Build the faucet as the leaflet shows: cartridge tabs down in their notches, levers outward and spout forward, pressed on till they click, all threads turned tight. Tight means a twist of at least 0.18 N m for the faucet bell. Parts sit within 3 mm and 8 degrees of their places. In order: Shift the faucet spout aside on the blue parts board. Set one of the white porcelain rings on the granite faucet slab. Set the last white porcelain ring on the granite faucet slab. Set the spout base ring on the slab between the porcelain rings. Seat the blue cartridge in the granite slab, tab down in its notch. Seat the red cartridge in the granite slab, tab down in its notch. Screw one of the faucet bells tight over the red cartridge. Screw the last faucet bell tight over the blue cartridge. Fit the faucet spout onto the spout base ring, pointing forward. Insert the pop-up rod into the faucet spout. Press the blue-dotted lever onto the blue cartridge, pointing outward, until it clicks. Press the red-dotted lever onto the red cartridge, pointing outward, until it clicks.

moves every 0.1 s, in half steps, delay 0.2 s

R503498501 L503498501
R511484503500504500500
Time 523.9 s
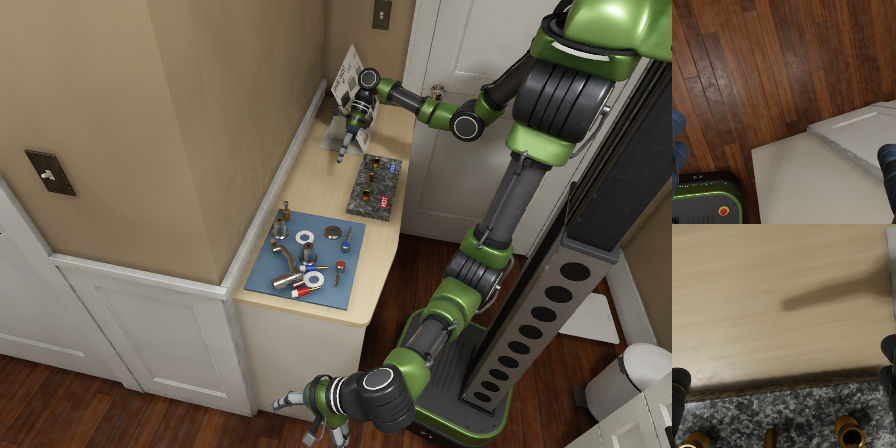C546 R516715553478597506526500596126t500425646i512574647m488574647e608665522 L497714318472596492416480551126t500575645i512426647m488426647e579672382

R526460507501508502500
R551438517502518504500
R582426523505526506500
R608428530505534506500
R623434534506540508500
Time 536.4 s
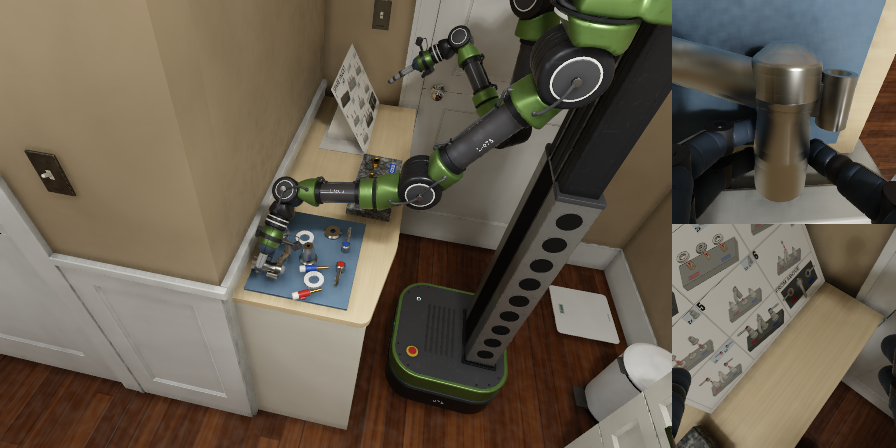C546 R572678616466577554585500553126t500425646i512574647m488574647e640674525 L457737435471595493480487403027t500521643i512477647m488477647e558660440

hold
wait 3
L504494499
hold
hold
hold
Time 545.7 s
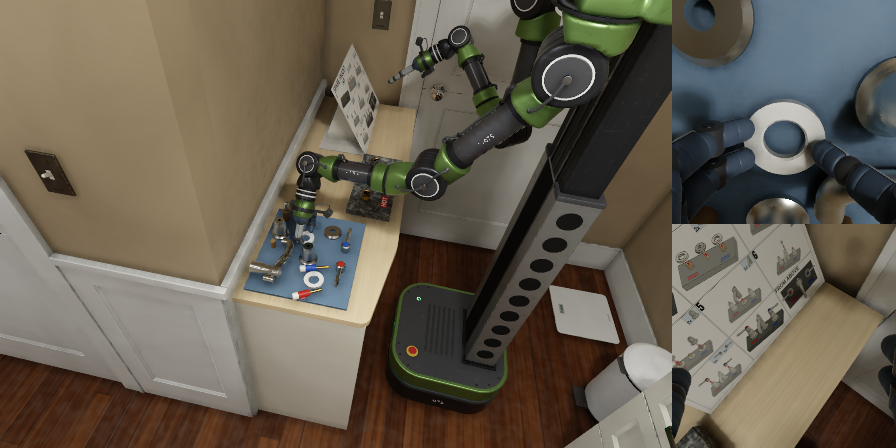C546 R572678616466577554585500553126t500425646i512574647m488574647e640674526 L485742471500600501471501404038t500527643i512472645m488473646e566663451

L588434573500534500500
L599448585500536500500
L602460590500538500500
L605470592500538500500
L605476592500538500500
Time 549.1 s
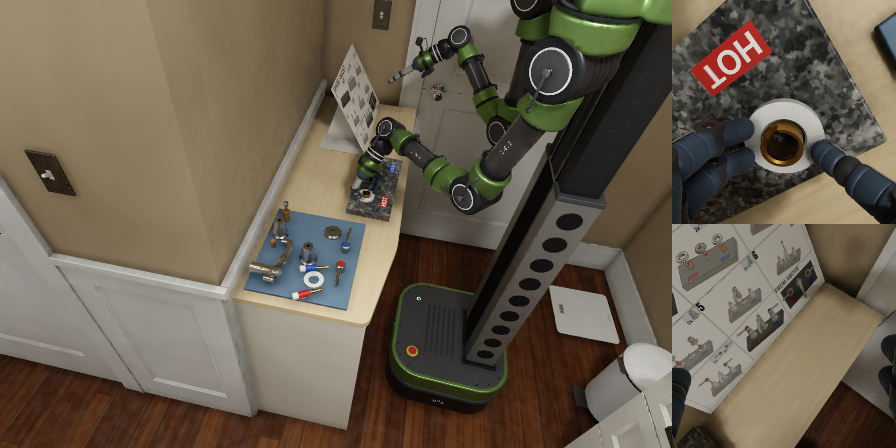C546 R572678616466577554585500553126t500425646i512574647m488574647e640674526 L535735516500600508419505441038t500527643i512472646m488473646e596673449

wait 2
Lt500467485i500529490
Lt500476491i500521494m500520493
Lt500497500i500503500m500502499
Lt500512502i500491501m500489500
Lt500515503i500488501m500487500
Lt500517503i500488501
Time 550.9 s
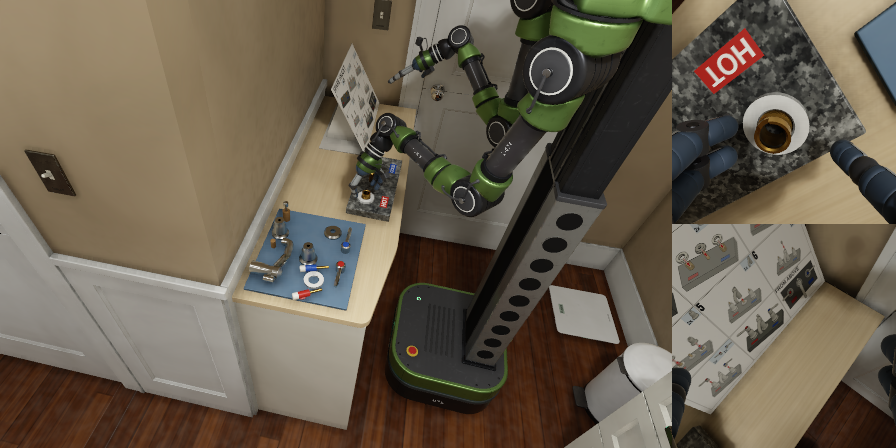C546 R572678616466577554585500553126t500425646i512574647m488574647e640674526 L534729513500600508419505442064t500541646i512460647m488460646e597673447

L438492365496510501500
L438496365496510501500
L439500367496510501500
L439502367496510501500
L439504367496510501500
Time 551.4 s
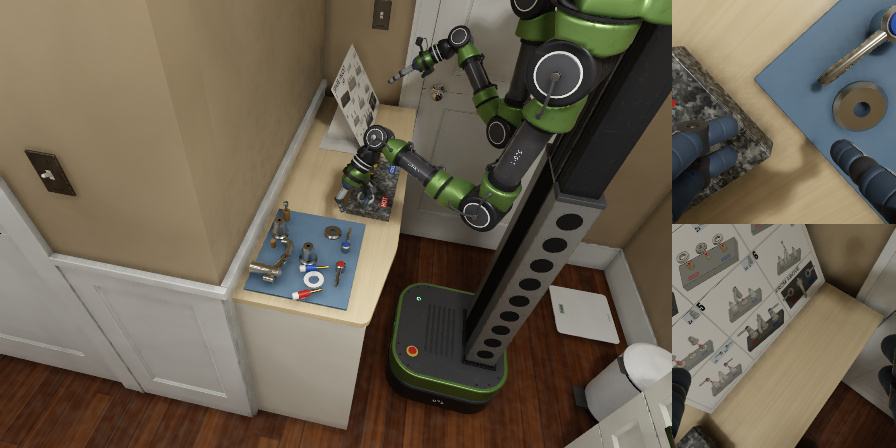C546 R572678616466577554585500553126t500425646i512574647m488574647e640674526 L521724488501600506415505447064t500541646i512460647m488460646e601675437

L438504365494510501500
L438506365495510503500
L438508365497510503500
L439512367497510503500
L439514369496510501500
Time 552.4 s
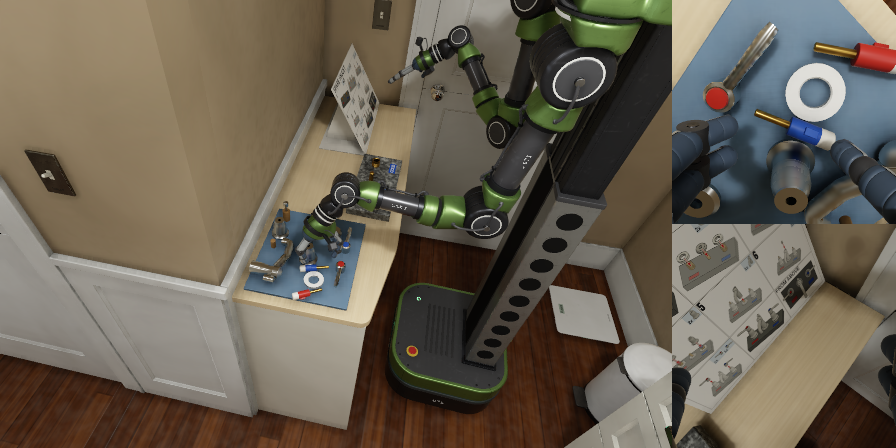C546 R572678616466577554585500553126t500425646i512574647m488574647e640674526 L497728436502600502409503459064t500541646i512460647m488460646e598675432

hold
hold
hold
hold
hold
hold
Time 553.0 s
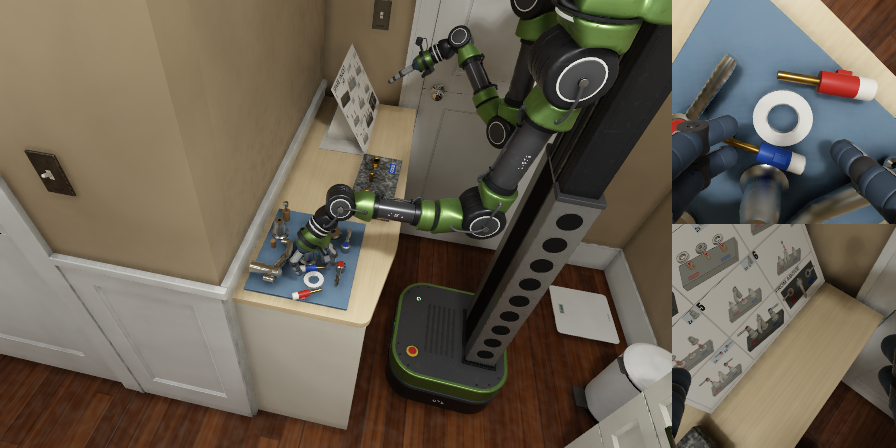C546 R572678616466577554585500553126t500425646i512574647m488574647e640674525 L494730430501600501408501460064t500541646i512460647m488460646e596674432

hold
L502498501
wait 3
L500520500
L502542500
L502560500
L502562500498500500500
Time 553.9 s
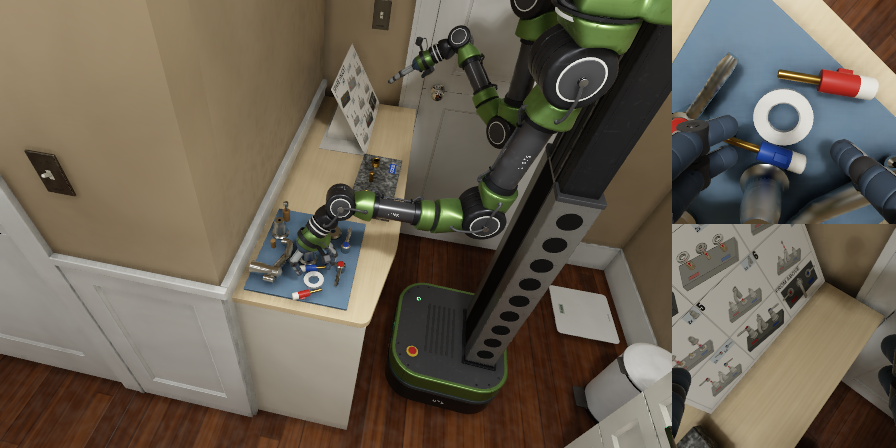C546 R572678616466577554585500553126t500425646i512574647m488574647e640674526 L494730430501600501408501460064t500541646i512460647m488460646e596674432

L502556500
L502544500
L502528500
hold
hold
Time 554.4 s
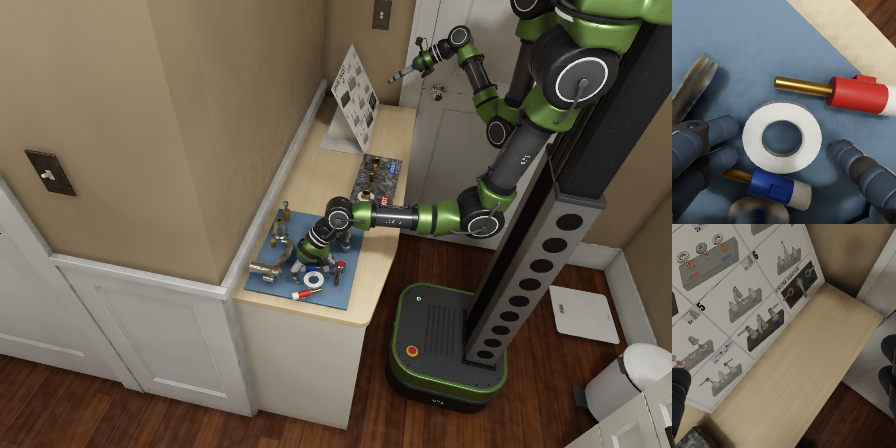C546 R572678616466577554585500553126t500425646i512574647m488574647e640674526 L494741430501600500408501460064t500541646i512460647m488460646e595674432

hold
Lt500499500
hold
hold
Lt500499500i500501500m500501500
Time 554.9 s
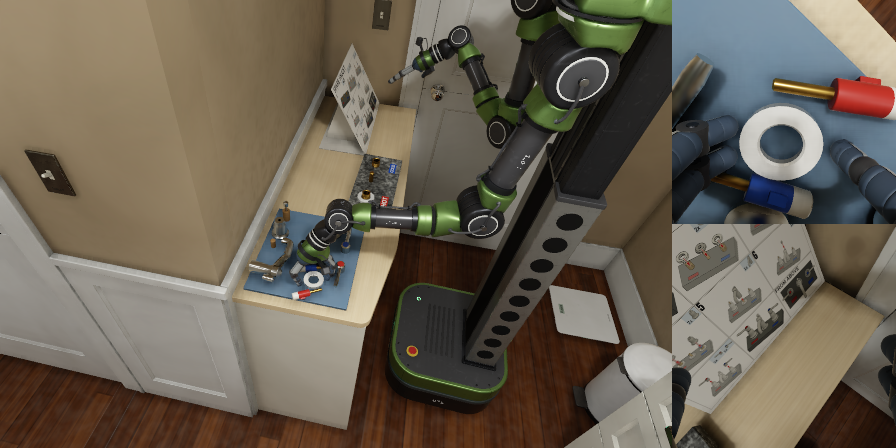C546 R572678616466577554585500553126t500425646i512574647m488574647e640674526 L494743430500600500408500460064t500541646i512461646m488460646e595674432

Lt500495500i500505500m500505500
hold
Lm500505500
Lt500495500i500505500m500505500
Lt500495500i500505500m500505500
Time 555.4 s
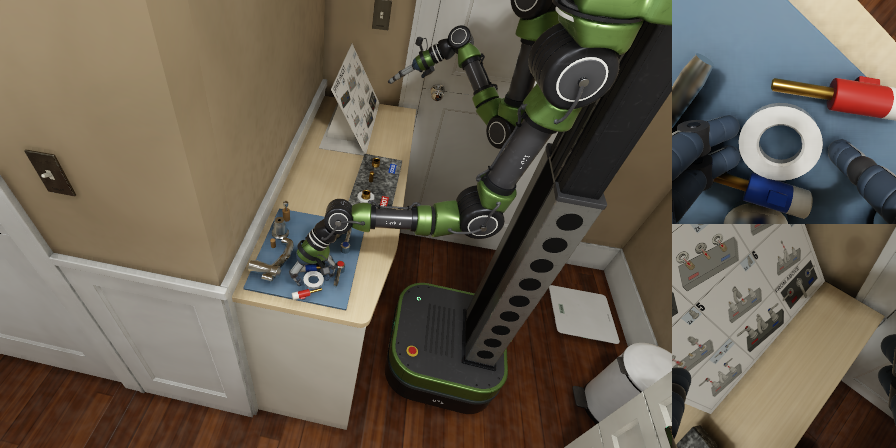C546 R572678616466577554585500553126t500425646i512574647m488574647e640674526 L493743430500600500408500460059t500539645i512462646m488463646e595674432

Lt500495500i500505500m500505500
Lt500495500i500505500m500505500
Lt500500499i500505500m500499500
Lt500490498i500507499m500507499
Lt500475493i500518496m500518496
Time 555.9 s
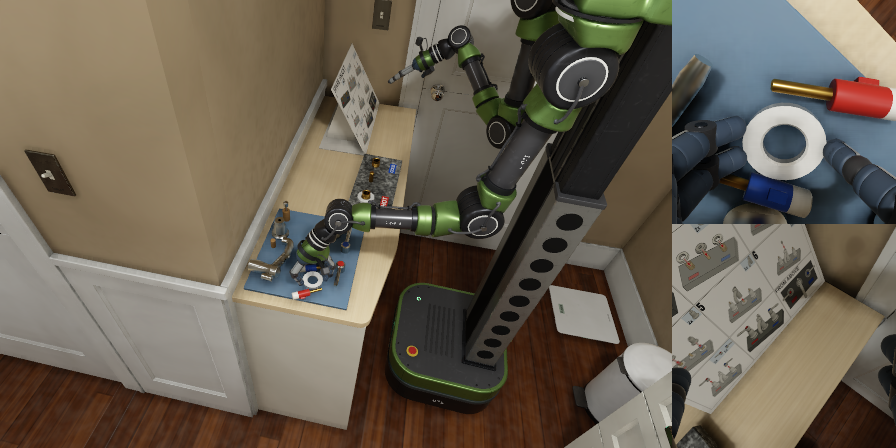C546 R572678616466577554585500553126t500425646i512574647m488574647e640674526 L493743430500600500408500460052t500536646i512466646m488467646e595674432

Lt500462485i500528491m500529491
Lt500462484i500531490m500531490
Lt500463484i500533489m500533489
Lt500468486i500529491
Lt500467486
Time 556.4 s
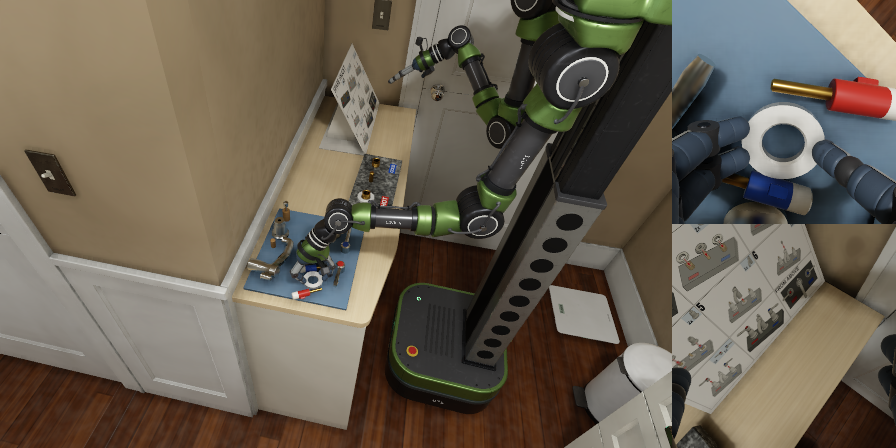C546 R572678616466577554585500553126t500425646i512574647m488574647e640674526 L493743430500600500408500460038t500527642i512471645m488471645e595674432

Lt500466485i500529491
hold
hold
hold
hold
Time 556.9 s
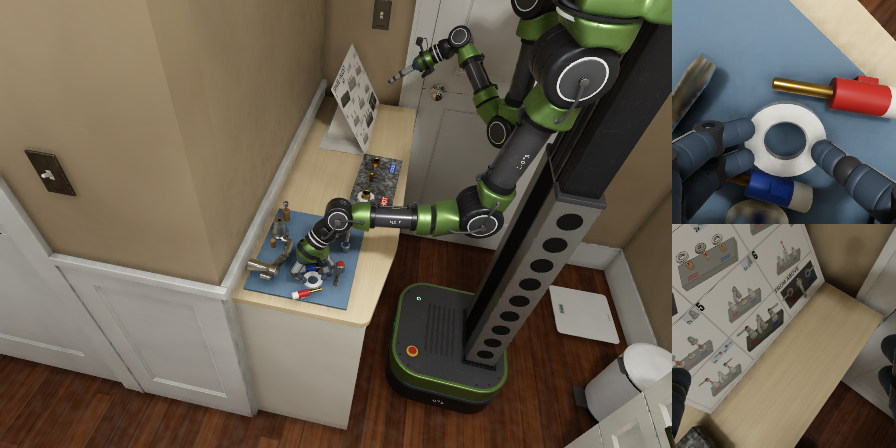C546 R573678616466577554585500553126t500425646i512574647m488574647e640674526 L493742430501600500408501460038t500527643i512472645m488472645e594674432

L504494493
L506472490
L508440498
L512410516
L524404550500502500500
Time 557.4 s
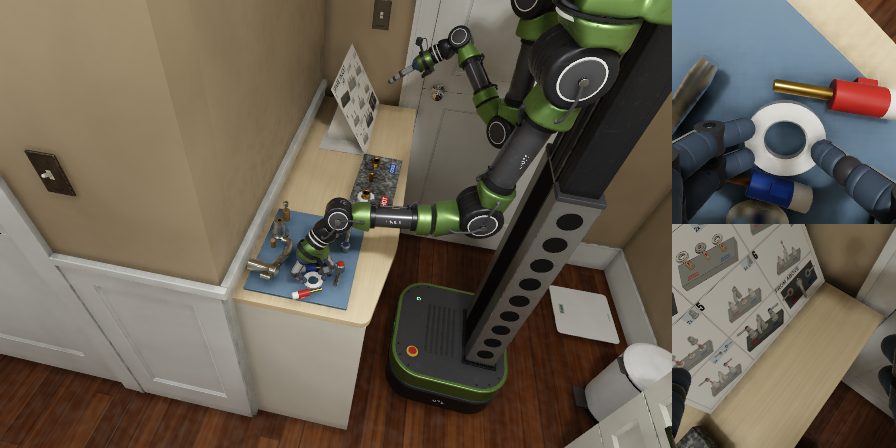C546 R572678616466577554585500553126t500425646i512574647m488574647e640674526 L494742430501600500408501460037t500527643i512472646m488472646e595674432

L537412584
L546432610500504500500
L551448623
L554462629500504500500
L553468631
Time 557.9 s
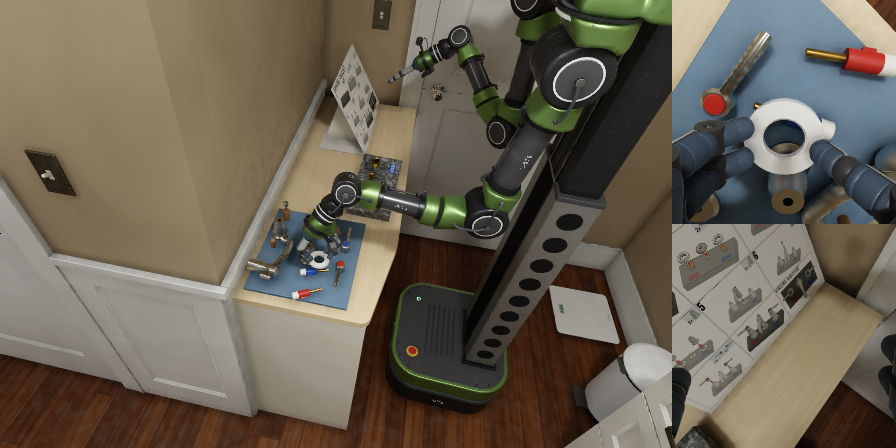C546 R572678616466577554585500553126t500425646i512574647m488574647e640674526 L498725440500600500408500461037t500526643i512471646m488472646e599675432

L553474633502504500500
L556480635501504498500
L556484635
L556486635501504498500
L556488635502504500500
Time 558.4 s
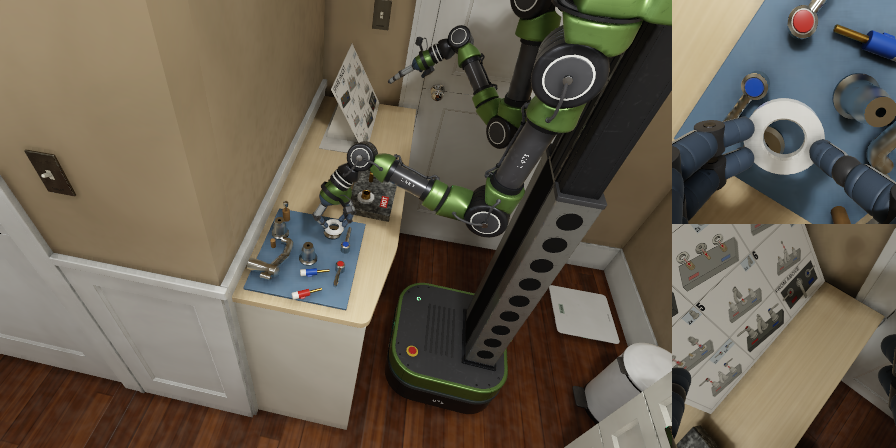C546 R572678616466577554585500553126t500425646i512574647m488574647e640674526 L507720463500600500407500463037t500526643i512471646m488472646e601675434

L556490635
L556494635500504500500
L556496635
L556498635502504500500
L556498635502504500500
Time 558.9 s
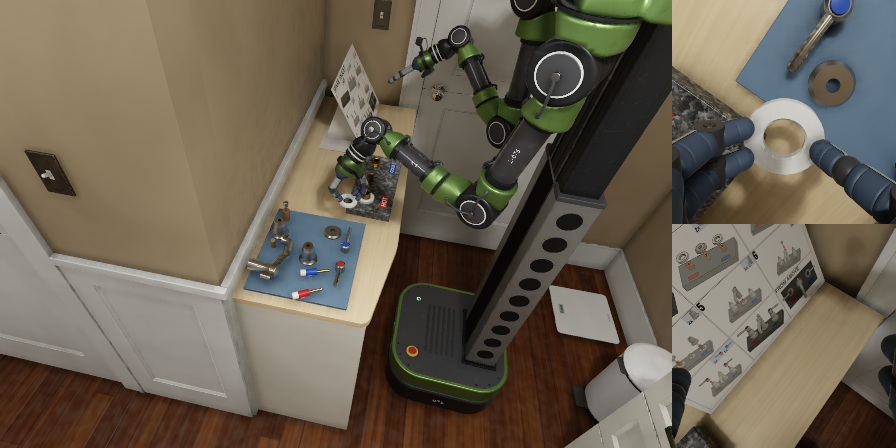C546 R572678616466577554585500553126t500425646i512574647m488574647e640674526 L519717493500600500406500466037t500526643i512471646m488472646e598674441

L556498635502504500500
L556500635
L556502635502504500500
L556506635
L555508633500504500500
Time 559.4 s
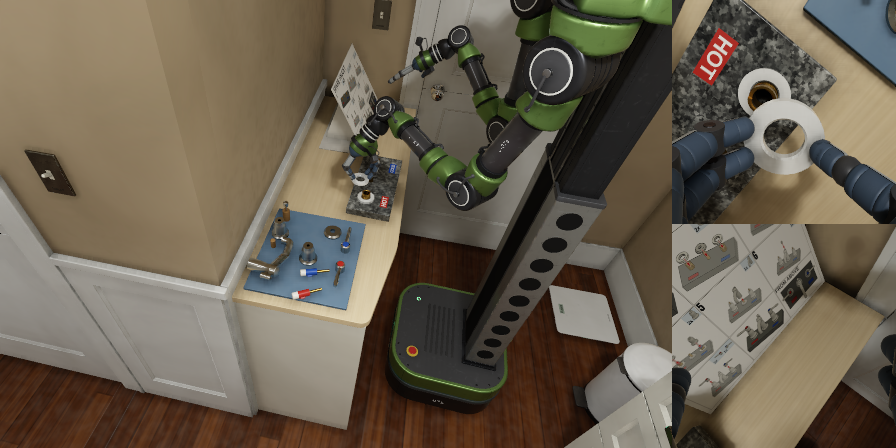C546 R572678616466577554585500553126t500425646i512574647m488574647e640674526 L529717520500600500405500468037t500526643i512471646m488472646e593671454

L555510633500504500500
L555514631502504500500
L551518625502504500500
L544522603
L533524576
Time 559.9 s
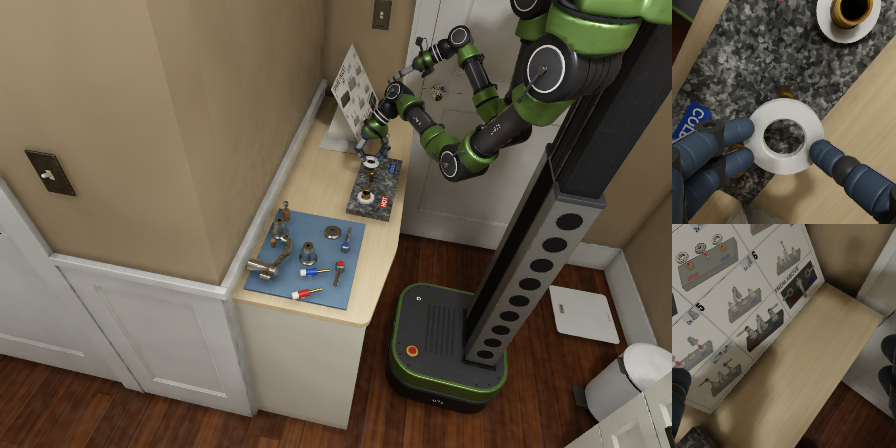C546 R572678616466577554585500553126t500425646i512574647m488574647e640674526 L539719544500600499405500470037t500526643i512471646m488472646e591664473

L521518544502502500500
hold
hold
hold
hold
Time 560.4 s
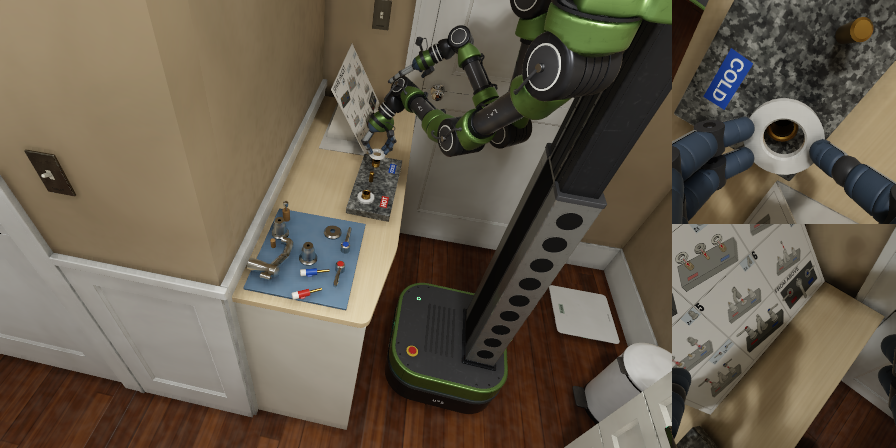C546 R572678616466577554585500553126t500425646i512574647m488574647e640674525 L546723562501600500404500472037t500526643i512471646m488472646e590655486

hold
hold
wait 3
L500514498500500498500
L498530500501500496500
L498538500
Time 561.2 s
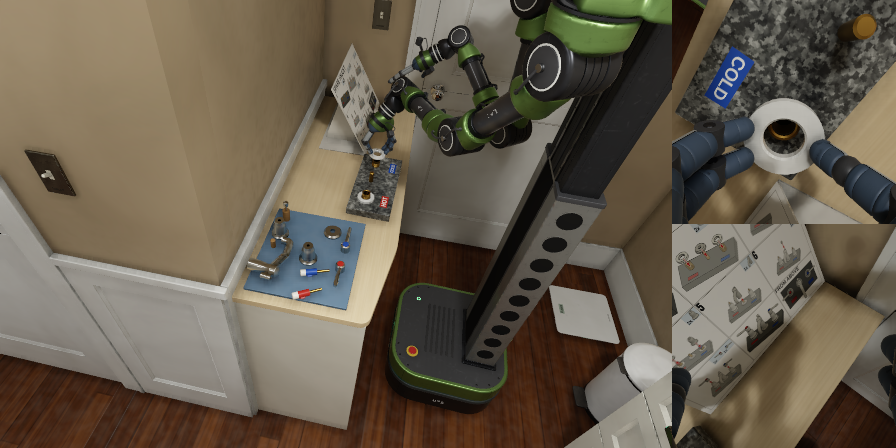C546 R572678616466577554585500553126t500425646i512574647m488574647e640674525 L546724562501600500404501472037t500526643i512471646m488472646e590655486

L500536500
L500534500
L501534498
L501534498500500500500
L503532495
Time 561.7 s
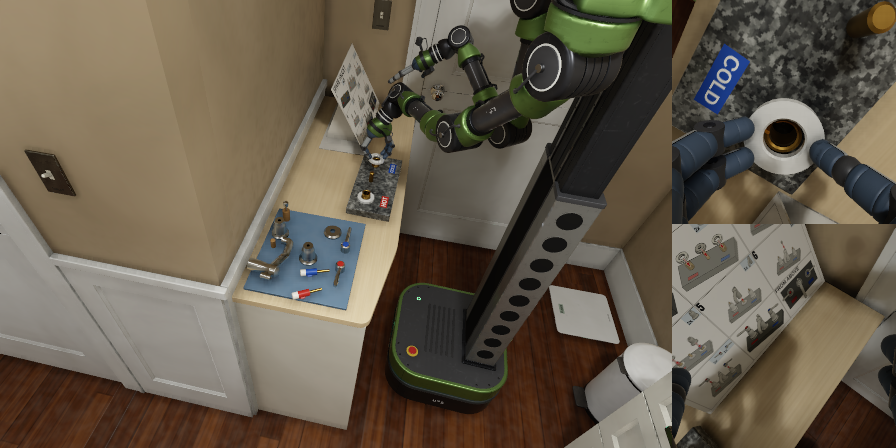C546 R572678616466577554585500553126t500425646i512574647m488574647e640674525 L546730563503600500404503472037t500526643i512471646m488472646e589654488

L501522498
hold
hold
hold
hold
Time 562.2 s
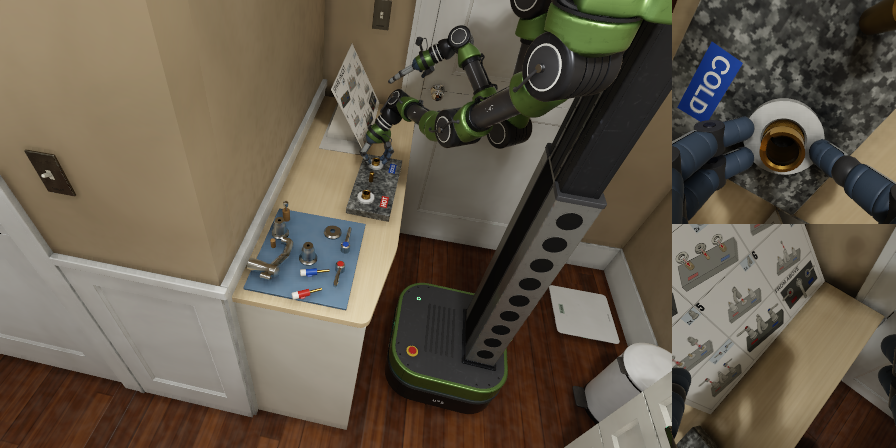C546 R572678616466577554585500553126t500425646i512574647m488574647e640674525 L546736563503600500404503472037t500526643i512471646m488472646e588652490

Lt500471488i500527491m500526491
Lt500487497i500512497m500512497
Lt500507502i500495500m500495500
Lt500514502i500489500m500488500
Lt500517502i500487500m500486500
L501500496t500513501i500492500m500491500
Lt500504500
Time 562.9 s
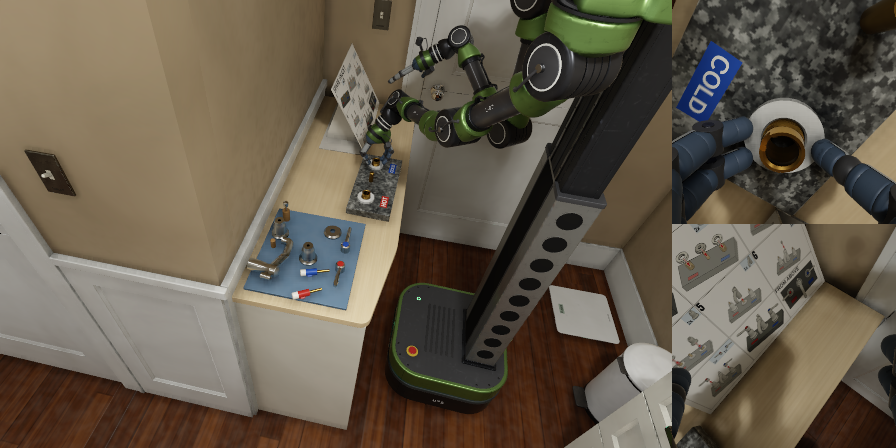C546 R572678616466577554585500553126t500425646i512574647m488574647e640674525 L546736563503600500404503472045t500531644i512468646m488469646e588651490

hold
L501484498t500498500
L501462498
L495436487500498500500
L485420465500494500500
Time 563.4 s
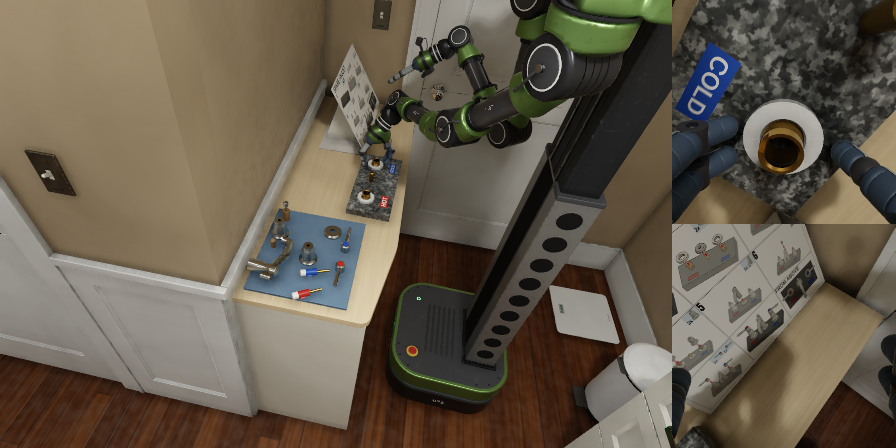C546 R572678616466577554585500553126t500425646i512574647m488574647e640674525 L546736562503600500404503472064t500541645i512461646m488460646e588652490

L471426431500486500500
L457446399500476500500
L447468377500468500500
L442484364498462500500
L440492362498460500500
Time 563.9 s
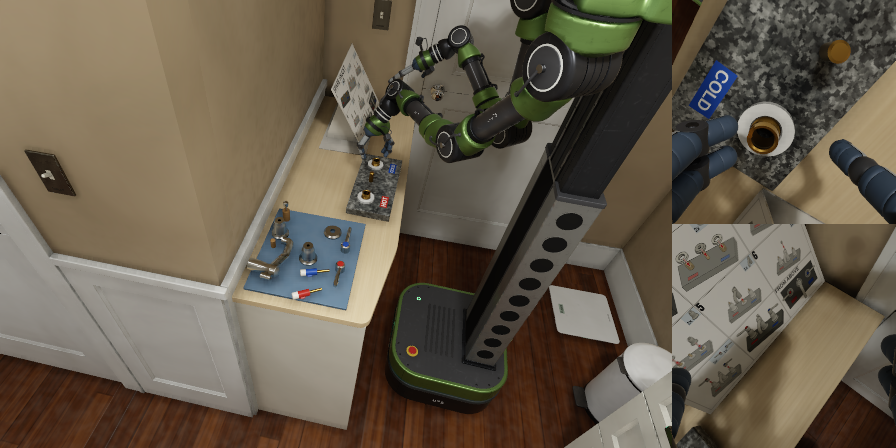C546 R572678616466577554585500553126t500425646i512574647m488574647e640674525 L543724557503600501405503468063t500540645i512461646m488460646e589659480

L439498360498460500500
L440502362499462502500
L439504360499462502500
L442506362499462502500
L439508360498460500500
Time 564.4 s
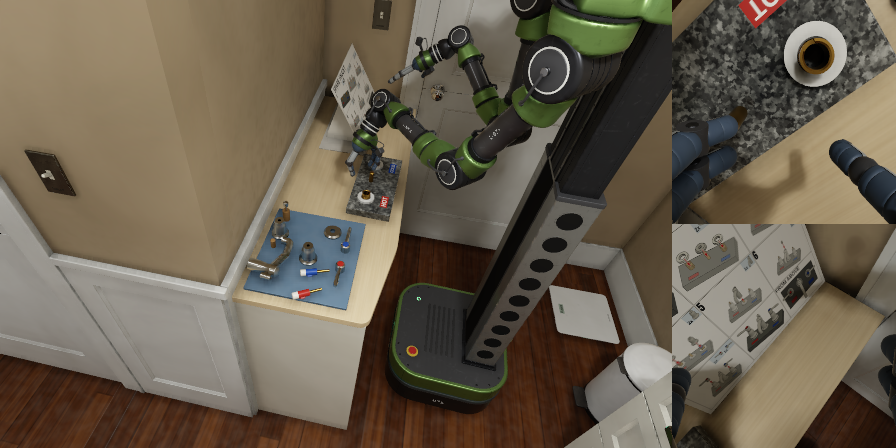C546 R572678616466577554585500553126t500425646i512574647m488574647e640674525 L531721531503600501416503445063t500540645i512461646m488460646e588667464

L442512362498460500500
L442514362498460500500
L442518364499462502500
L442524366499462502500
L448528381499466502500
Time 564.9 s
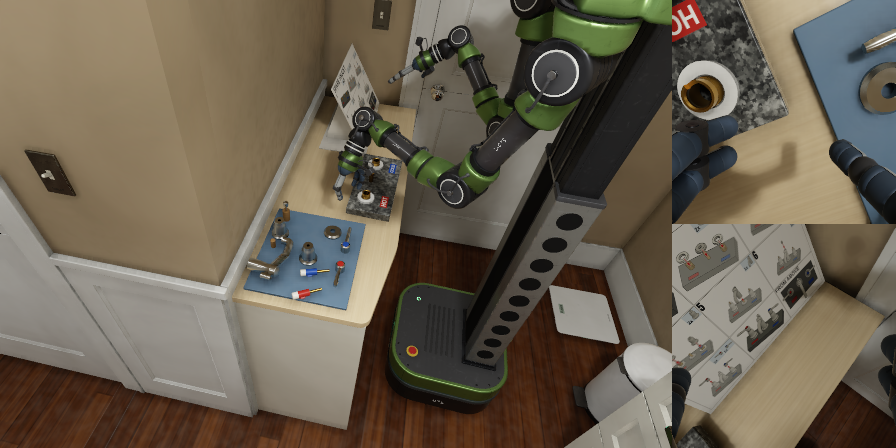C546 R572678616466577554585500553126t500425646i512574647m488574647e640674526 L518723501502600501436502423063t500540645i512461646m488460646e588670452

L460534405498474500500
L474530436498482500500
L488520466
hold
hold
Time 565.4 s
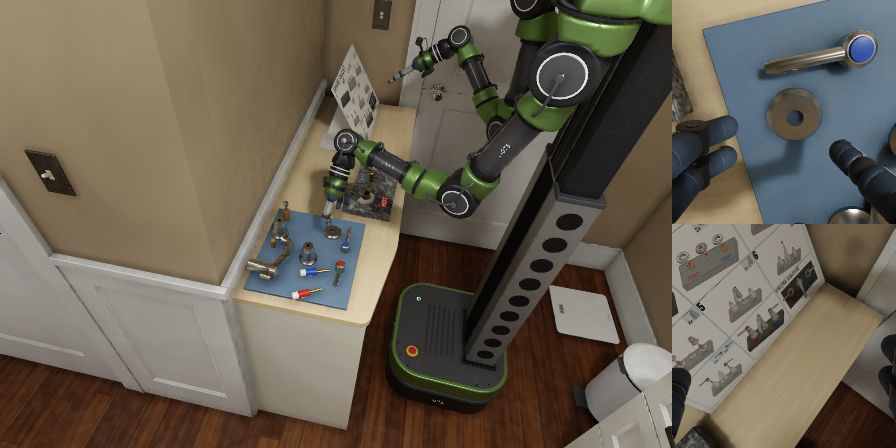C546 R572678616466577554585500553126t500425646i512574647m488574647e640674526 L508729480501600501454501411063t500540645i512461646m488460646e587671446

hold
hold
L502520500
L500542500
L500560500
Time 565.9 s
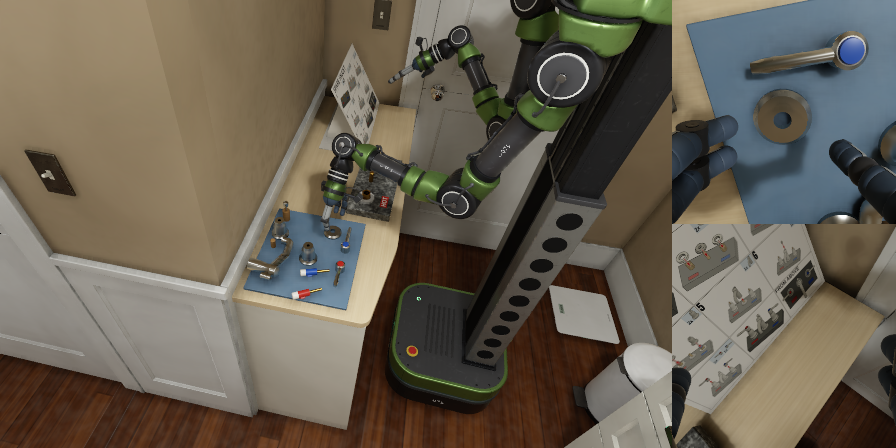C546 R572678616466577554585500553126t500425646i512574647m488574647e640674525 L507730478501600500455501411063t500540645i512461646m488460646e587671446

L500562500
L502556500
L503546497
hold
L501514498
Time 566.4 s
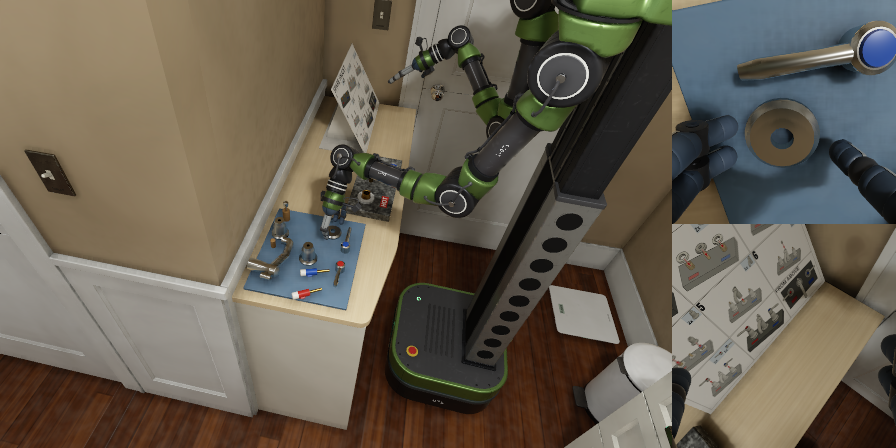C546 R572678616466577554585500553126t500425646i512574647m488574647e640674525 L507741478501600500455501411063t500540645i512461646m488460646e585671446

hold
hold
Lt500501500
Lm500500501
Lt500495501i500505501m500505501
Lt500495500
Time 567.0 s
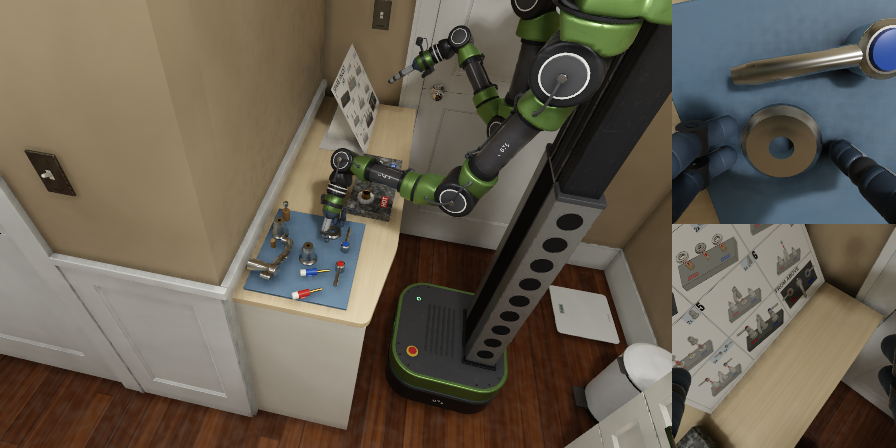C546 R572678616466577554585500553126t500425646i512574647m488574647e640674526 L507743478500600500455500411063t500540645i512461646m488460646e585671447

Li500505500
Lt500495500i500505500m500505500
Lt500495500i500505500m500505500
Li500505500
Lt500495500i500505500m500505500
Lt500500501i500501500m500505500
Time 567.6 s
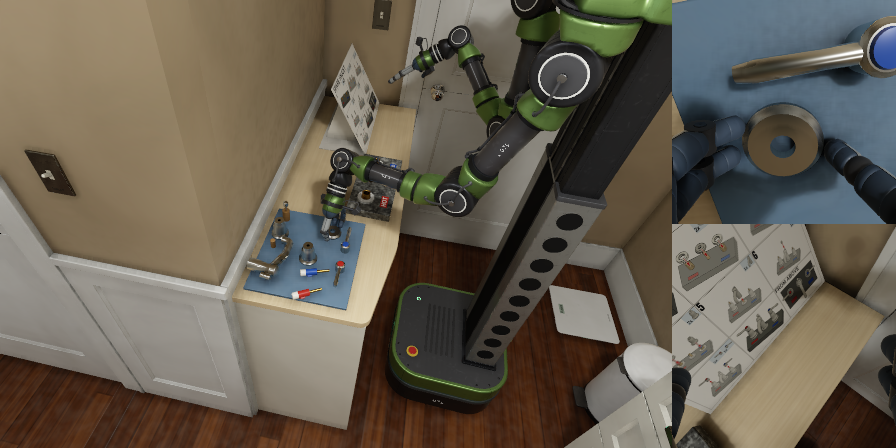C546 R572678616466577554585500553126t500425646i512574647m488574647e640674526 L507743478500600501455501411055t500536645i512466647m488463647e585671447

Lm500505500
Lm500505500
Lm500505500
L503506497t500498500i500501500m500501500
Lt500494499i500504499m500503499
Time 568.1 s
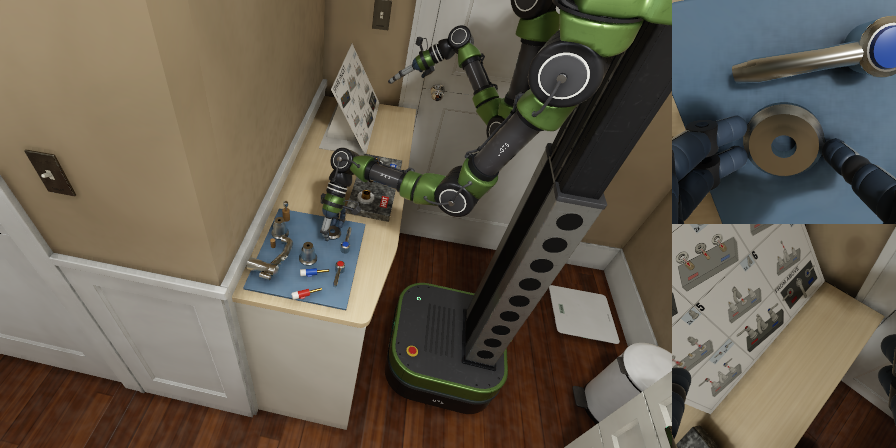C546 R572678616466577554585500553126t500425646i512574647m488574647e640674526 L507743478500600500455500411052t500536646i512466647m488468647e585671447

Lt500493498i500505499m500504499
hold
Lt500494499
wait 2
L504482499
L507458504500502500500
L517428527500508500500
L532412554500516500500
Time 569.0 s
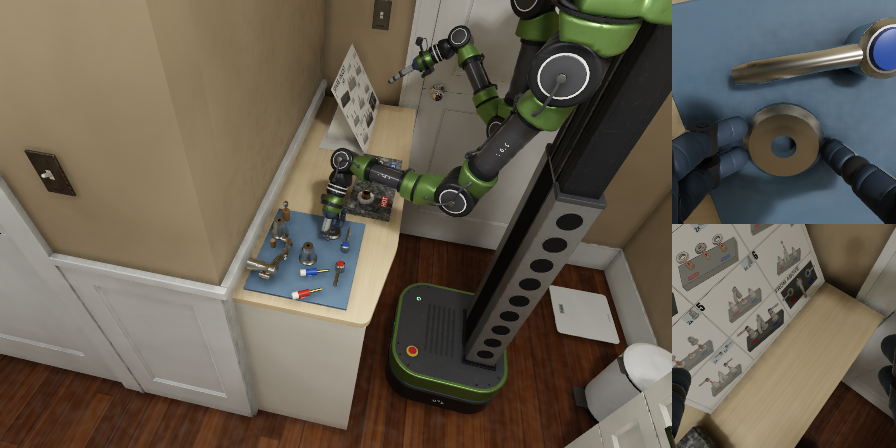C546 R572678616466577554585500553126t500425646i512574647m488574647e640674526 L507743478501600500455501411050t500534645i512467646m488468646e585671446

L549414581500522500500
L560426601500526500500
L564440612500526500500
L566452620500528500500
L569462621502528500500
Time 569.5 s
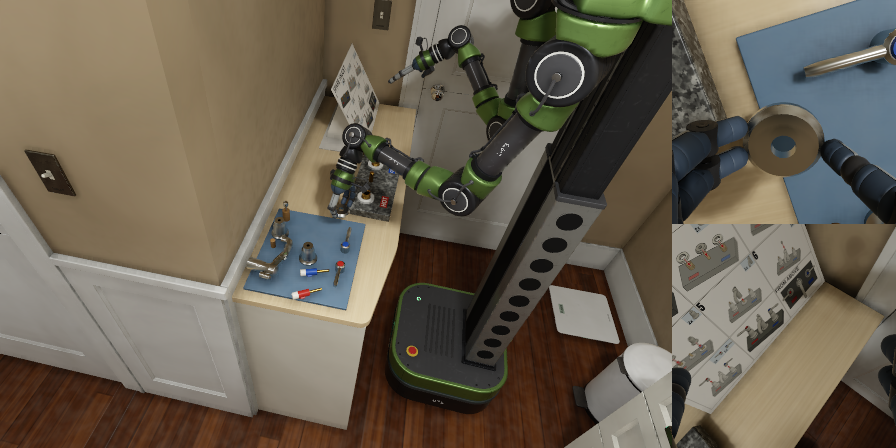C546 R572678616466577554585500553126t500425646i512574647m488574647e640674525 L513729489500600500446500416050t500534645i512467646m488468646e588671448

L569470623502528500500
L572476625502526500500
L572480625500526498500
L572486625500526498500
L568492619501526498500
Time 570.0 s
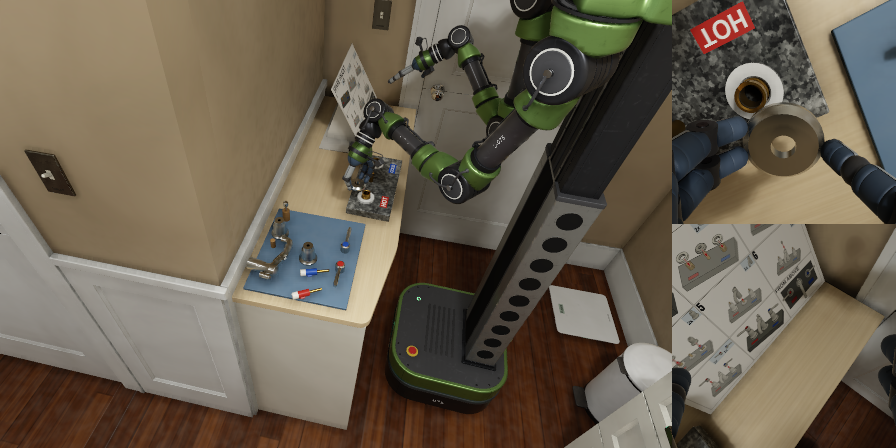C546 R572678616466577554585500553126t500425646i512574647m488574647e640674526 L526721513500600500432500427050t500534645i512467646m488468646e590670456

L560500601502522500500
L546504579502516500500
L530506546502510500500
L516502523
hold
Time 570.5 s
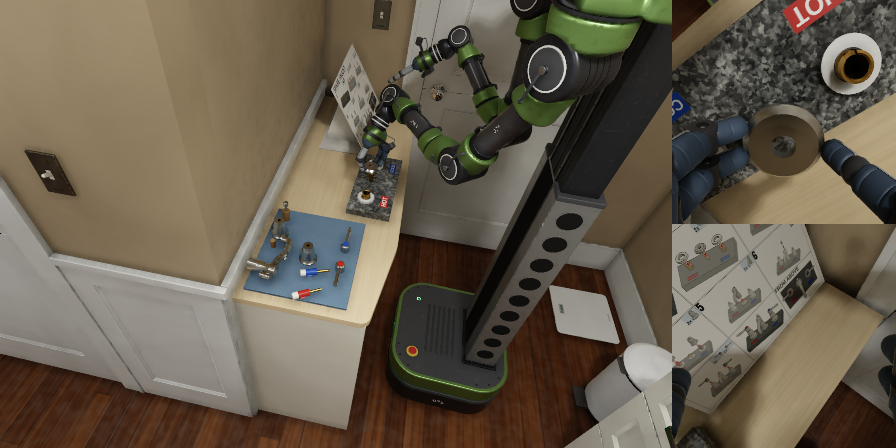C546 R572678616466577554585500553126t500425646i512574647m488574647e640674526 L538720536501600500421500439050t500534645i512467646m488468646e590665469

hold
hold
hold
L501516498
L504532499
L503540497
